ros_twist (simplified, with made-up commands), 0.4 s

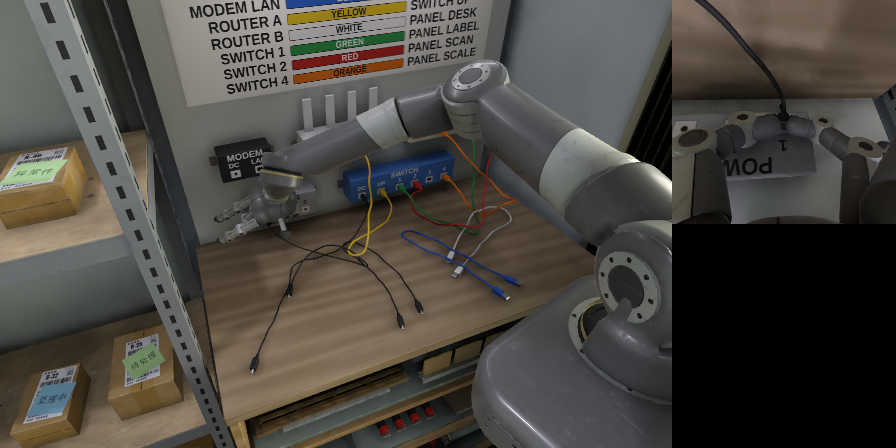R 851 108 76, 57 -4 -82, 20 98 9, 5, tips 0 -16 157, 30 126 156, 0 12 160, -30 120 161. Base. Camera 2 438 711, 68 -44 -59, -56 -82 -4

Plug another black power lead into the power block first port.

twist: {linear: {x: -0.001, y: 0.002, z: 0.001}, angular: {x: 0.00, y: 0.00, z: 0.00}}
gripper: {position: 0.010}
thumb: {thumb_x: 0.000, thumb_y: -0.057, thumb_z: 0.030}
index: {index_x: 0.000, index_y: 0.000, index_z: 0.000}
middle: {middle_x: 0.000, middle_y: 0.083, middle_z: 0.058}
ring: {ring_x: 0.000, ring_y: -0.004, ring_z: 0.006}
cmd_vel: {linear: {x: -0.001, y: 0.000}, angular: {z: 0.001}}
